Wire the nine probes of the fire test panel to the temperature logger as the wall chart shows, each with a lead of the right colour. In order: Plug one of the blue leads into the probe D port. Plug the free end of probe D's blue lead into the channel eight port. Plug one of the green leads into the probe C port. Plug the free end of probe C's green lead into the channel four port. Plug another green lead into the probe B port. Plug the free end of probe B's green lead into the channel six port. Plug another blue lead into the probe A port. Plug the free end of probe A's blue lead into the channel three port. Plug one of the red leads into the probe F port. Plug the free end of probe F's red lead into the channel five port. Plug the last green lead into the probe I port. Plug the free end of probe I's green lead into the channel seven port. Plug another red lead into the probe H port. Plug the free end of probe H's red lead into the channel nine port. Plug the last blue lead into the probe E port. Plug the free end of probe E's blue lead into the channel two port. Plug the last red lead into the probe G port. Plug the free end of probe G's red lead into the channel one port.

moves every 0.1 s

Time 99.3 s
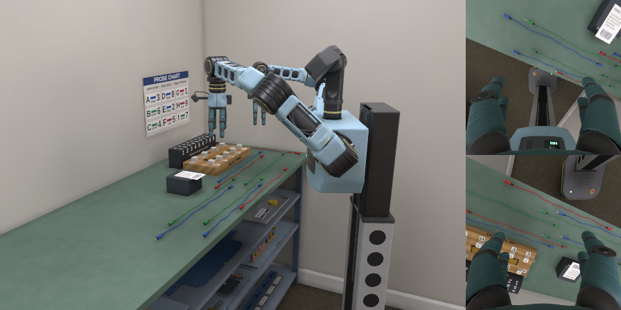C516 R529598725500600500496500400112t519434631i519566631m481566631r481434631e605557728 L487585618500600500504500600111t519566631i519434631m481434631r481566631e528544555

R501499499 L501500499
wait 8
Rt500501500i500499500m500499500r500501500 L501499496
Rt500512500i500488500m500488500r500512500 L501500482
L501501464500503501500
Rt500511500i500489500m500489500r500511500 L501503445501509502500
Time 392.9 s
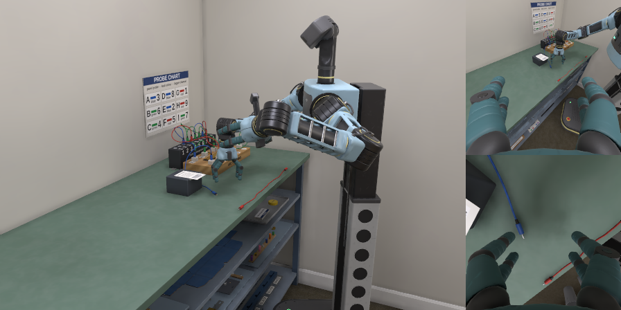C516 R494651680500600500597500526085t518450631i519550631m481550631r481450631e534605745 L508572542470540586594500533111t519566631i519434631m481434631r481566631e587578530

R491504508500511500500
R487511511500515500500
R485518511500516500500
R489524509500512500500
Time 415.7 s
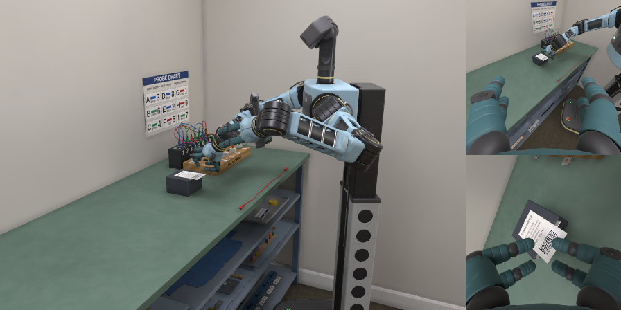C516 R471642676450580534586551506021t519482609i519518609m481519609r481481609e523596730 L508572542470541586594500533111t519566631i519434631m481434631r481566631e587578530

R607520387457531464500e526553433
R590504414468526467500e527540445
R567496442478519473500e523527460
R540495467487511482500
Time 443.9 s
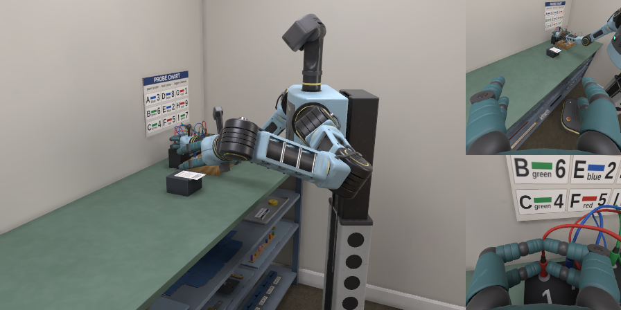C516 R424635776419505558558501581000t519495607i519506608m481510607r481490607e528618699 L486572493470540586594500533111t519566631i519434631m481434631r481566631e564578481

R500508502
R500503501
R500501501
R500499501
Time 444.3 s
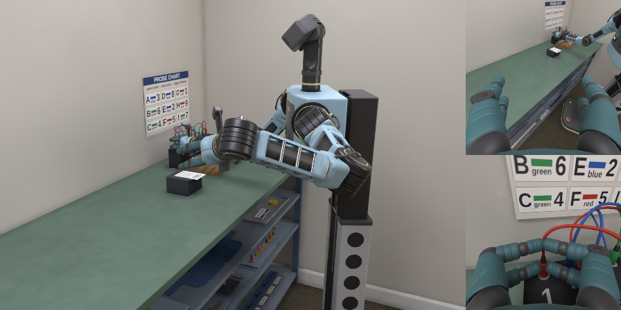C516 R424636776419506558558501581000t519495607i519506608m481510607r481490607e529619699 L486572493470540586594500533111t519566631i519434631m481434631r481566631e564578481

hold
hold
R501499501
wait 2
Rt500509493
Rt500505495i500490491m500489492r500511491
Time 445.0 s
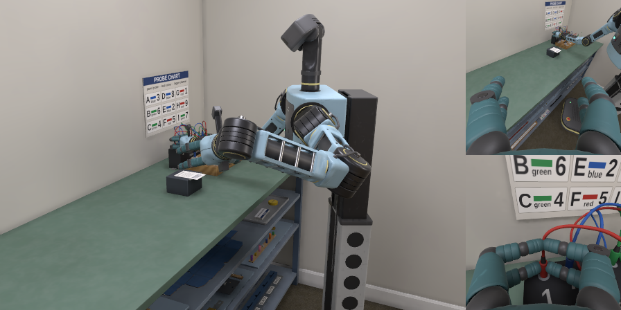C516 R424635776419506558558501581000t519495607i519506608m481510607r481490607e529619699 L486572494470541586594500533111t519566631i519434631m481434631r481566631e564578481

Rt500496499i500501497m500498497r500502497
Rt500488501i500511500m500506501r500493501
Rt500487502i500513501m500508501r500492501
Rt500488502i500513502m500509502r500492502
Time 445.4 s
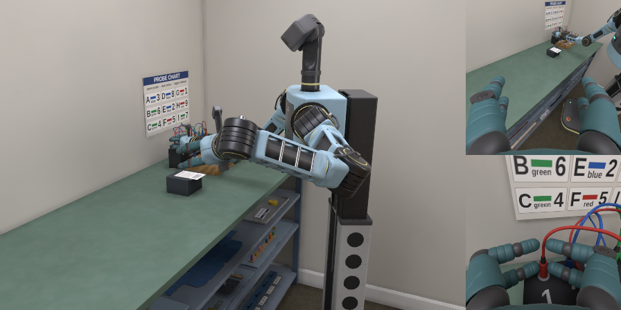C516 R424635776419506558558501581011t519486608i519513608m481514608r481485608e529619699 L486572494470541586594500533111t519566631i519434631m481434631r481566631e564578481

Rt500495501i500507501
Rt500499501i500502501m500502501r500498501
Rt500501500
R505498497
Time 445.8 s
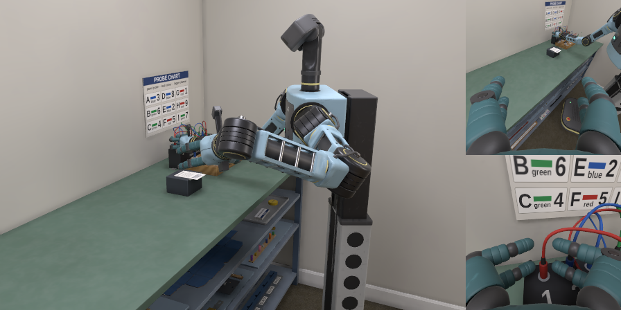C516 R424635776419506558558501581022t519481609i519519609m481519609r481481609e529619699 L486572494470541586594500533111t519566631i519434631m481434631r481566631e564578481

R510496494
R516493490
R519489487
R523483484
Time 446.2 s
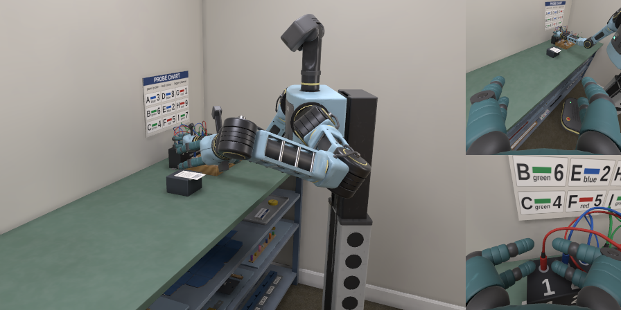C516 R428633772419506558558501581022t519481609i519519609m481519609r481481609e535623697 L486572494470541586594500533111t519566631i519434631m481434631r481566631e564578481

R526477482
R523467486499501500500e528510498
R515458490498501499500
R503448491495499495500
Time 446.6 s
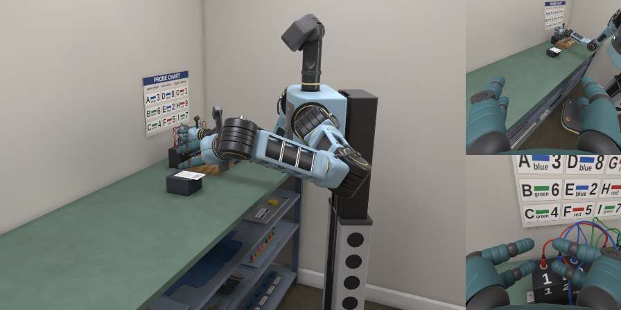C516 R435622768419508559559502581022t519481609i519519609m481519609r481481609e544627696 L486572494470540586594500533111t519566631i519434631m481434631r481566631e564578481

R492444489492497490500
R493450482488494484500
R501460474485493481500
R516472464483492479500
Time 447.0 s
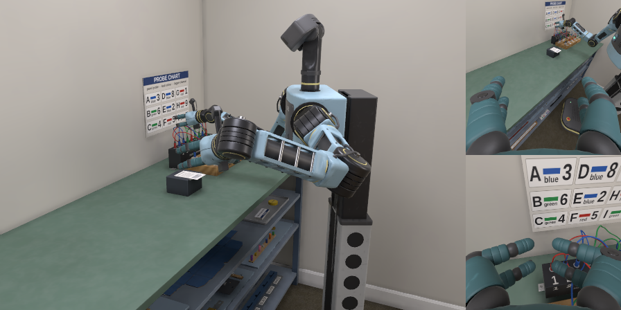C516 R434606761420529552555503584022t519481609i519519609m481519609r481481609e544621707 L485572494470541586594500533111t519566631i519434631m481434631r481566631e564578481

R528480457483492478500e507484523
R540487452484492477500
R547492449486493476500
R550498451489493476500
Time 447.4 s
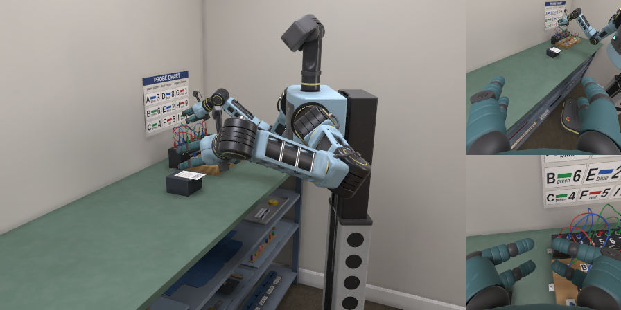C516 R447603745427557538549504587022t519481609i519519609m481519609r481481609e547617713 L486572494470540586594500533111t519566631i519434631m481434631r481566631e564578481

R549504454491494477500
R540510465494495482500
R529514476496496487500
R516513488497497492500
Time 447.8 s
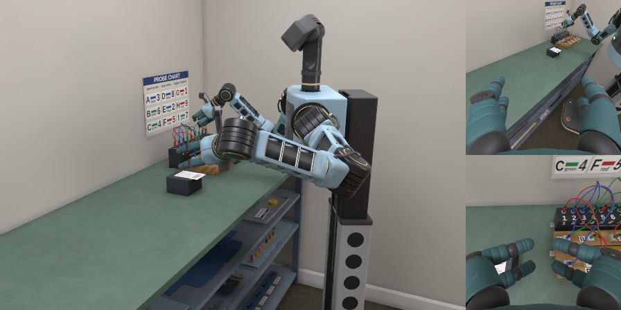C516 R460606733438572530544500590022t519481609i519519609m481519609r481481609e551617713 L486572494470540586594500533111t519566631i519434631m481434631r481566631e564578481

R508508496
hold
hold
hold
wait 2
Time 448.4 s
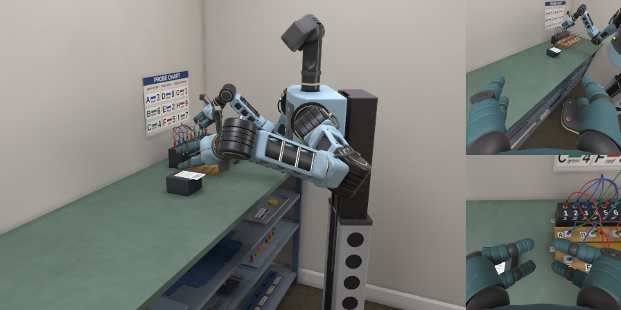C516 R461607732439574529543500590022t519481609i519519609m481519609r481481609e551617713 L486572494470540586594500533111t519566631i519434631m481434631r481566631e564578481

hold
hold
R502499500
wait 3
R501500501
